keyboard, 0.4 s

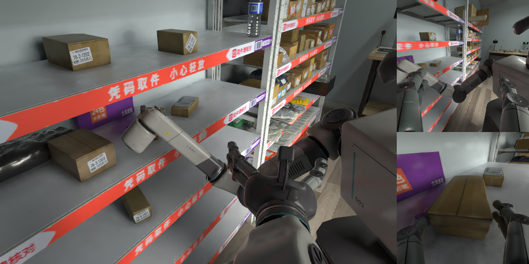R -190 445 891, -7 34 94, 100 0 7, 109, tips 0 -63 147, 12 63 148, -12 63 148. L 129 255 385, 21 7 98, 98 3 -21, 126, tips 0 75 145, 12 -74 147, -12 -74 147. Camera 774, 0 46 89, 100 1 0

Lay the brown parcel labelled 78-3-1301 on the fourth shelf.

R> a1 f1 w11 z10 thumb 0 -8 -2 index 0 6 -2 middle 0 6 -2 L> w1
